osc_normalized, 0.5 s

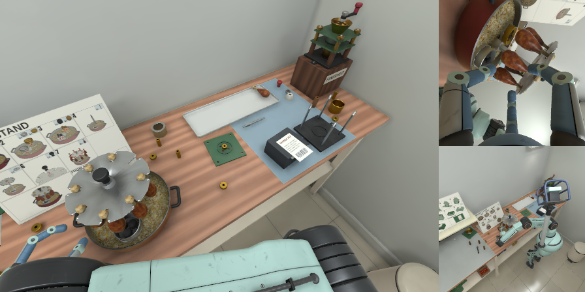R 320 407 148, 51 -81 -29, 16 -23 96, 62, tips 0 -39 146, 34 20 147, -34 19 147. Base. Head -32 52. Camera 35 171 670, 52 -33 -79, -53 -85 0

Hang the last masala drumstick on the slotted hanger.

[-0.390, -0.171, 0.164, 0.340, 0.198, -0.351, 0.12, 0.000, 0.000, 0.000, 0.000, 0.000, 0.000, 0.000, 0.000, 0.000, 0.000, 0.000, 0.000, 0.000, 0.000]
